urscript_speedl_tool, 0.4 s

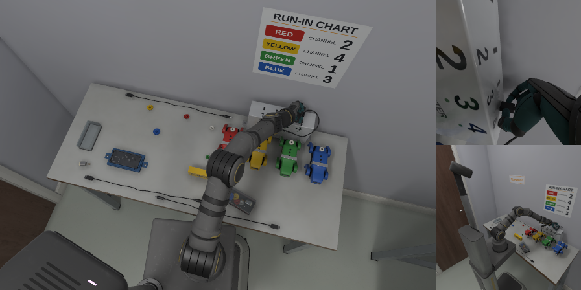R 333 1087 577, 71 71 -5, 23 -17 96, 5, tips 13 26 90, 15 50 92, 6 38 53. Base. Camera 1245, 0 92 38, 100 0 0

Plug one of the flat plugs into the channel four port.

speedl(in_tool([-0.006, 0.005, -0.007, 0.00, 0.00, 0.00]), a=5)
rq_move(255)
set_thumb([0.000, 0.000, 0.000])
set_index([0.000, 0.000, 0.000])
set_middle([0.000, 0.000, 0.000])
set_base([0.000, 0.000, 0.000])
